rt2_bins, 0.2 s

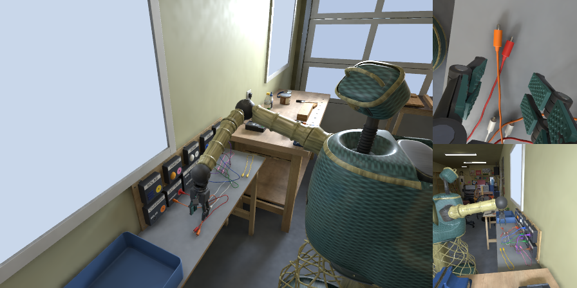R 676 48 90, 8 3 -100, 98 -21 7, 56. Base. Camera 325 843 942, 27 -84 -48, -96 -29 -2

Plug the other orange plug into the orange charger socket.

0 123 163 123 130 138 161 127 128 128 128
